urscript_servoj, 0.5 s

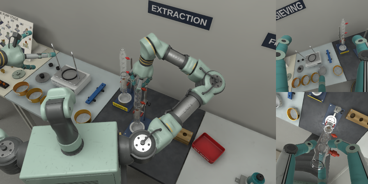R joints 104 56 -73 119 -108 124 -24, 389 -232 418, 1 20 -98, -65 -74 -15, 30, tips 0 -22 146, 20 12 146, -20 12 146. L joints 92 56 -34 132 -124 101 -67, 442 181 596, 73 -52 -45, -49 -85 18, 142, tips 0 82 147, 71 -41 147, -71 -41 147. Torso joints 438. Base. Camera -303 -166 1177, 65 -6 -76, -8 -100 1
servoj([1.8069, 0.9851, -1.2781, 2.0765, -1.8846, 2.1564, -0.4129]) # right
rq_move(201) # right
set_thumb([0.000, -0.022, 0.146]) # right
set_index([0.020, 0.012, 0.146]) # right
set_middle([-0.020, 0.012, 0.146]) # right
servoj([1.6071, 0.9806, -0.5993, 2.3084, -2.1720, 1.7702, -1.1700]) # left
rq_move(0) # left
set_thumb([0.000, 0.082, 0.147]) # left
set_index([0.071, -0.041, 0.147]) # left
set_middle([-0.071, -0.041, 0.147]) # left
set_torso([0.438])
set_base([0.000, 0.000, 0.0000])

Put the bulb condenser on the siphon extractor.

servoj([1.7878, 0.9916, -1.2789, 2.0895, -1.8893, 2.1386, -0.4030]) # right
rq_move(227) # right
set_thumb([0.000, -0.008, 0.140]) # right
set_index([0.003, 0.002, 0.138]) # right
set_middle([-0.002, 0.000, 0.137]) # right
